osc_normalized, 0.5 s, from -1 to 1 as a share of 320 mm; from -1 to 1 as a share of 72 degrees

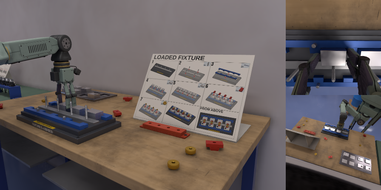R 573 -161 931, 0 0 -100, 42 -91 0, 69. Base. Camera 448 -1133 1164, 44 87 -22, 89 -46 -2

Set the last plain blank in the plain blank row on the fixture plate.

[0.001, 0.003, 0.025, 0.001, 0.000, 0.003, -0.20, 0.000, 0.000, 0.000]
